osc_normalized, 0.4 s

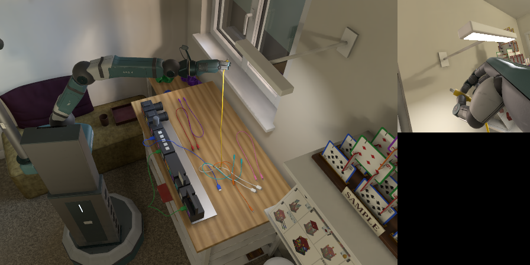R -9 -762 1570, 37 -87 -32, -72 -49 49, 0, tips 17 34 107, 19 53 108, 6 45 63. Base. Camera -1047 -469 2351, 65 -12 -75, -13 -99 4

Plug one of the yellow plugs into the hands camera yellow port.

[-0.001, 0.001, 0.221, 0.000, 0.000, 0.000, 1.00, 0.000, 0.000, 0.000, 0.000, 0.000, 0.000, 0.000, 0.000, 0.000, 0.000, 0.000, 0.000]
